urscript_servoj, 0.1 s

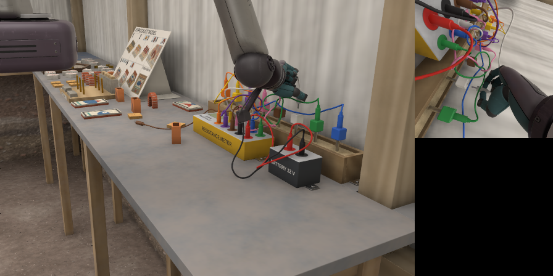R joints 14 67 -8 94 -53 -67 -52, 674 -68 151, 91 -13 -40, 17 98 6, 0, tips 18 35 106, 20 56 108, 7 45 63, -10 43 55, -22 42 51. Torso joints 868. Base. Camera 28 -824 352, 43 85 -31, 89 -45 1
servoj([0.2511, 1.1724, -0.1337, 1.6383, -0.9309, -1.1701, -0.9129])
rq_move(254)
set_thumb([0.018, 0.035, 0.106])
set_index([0.020, 0.056, 0.108])
set_middle([0.007, 0.045, 0.063])
set_ring([-0.010, 0.043, 0.055])
set_little([-0.022, 0.042, 0.051])
set_torso([0.868])
set_base([0.000, 0.000, 0.0000])

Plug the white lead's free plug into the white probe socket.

servoj([0.2498, 1.1781, -0.1322, 1.6353, -0.9267, -1.1693, -0.9172])
set_thumb([0.018, 0.045, 0.101])
set_index([0.021, 0.047, 0.102])
set_ring([-0.010, 0.044, 0.055])
